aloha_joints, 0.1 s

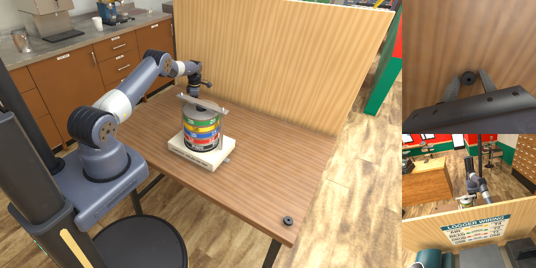R joints -9 84 25 0 71 -114, 718 98 15, -1 0 -100, -84 -54 1, 48. Torso joints 556. Base. Camera -225 -607 758, 63 45 -63, 57 -82 -1
[-0.149, 1.466, 0.443, -0.002, 1.242, -1.993, 0.44, 0.556, 0.000, 0.000, 0.000]

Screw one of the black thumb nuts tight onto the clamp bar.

[-0.148, 1.462, 0.451, -0.001, 1.235, -1.994, 0.44, 0.556, 0.000, 0.000, 0.000]
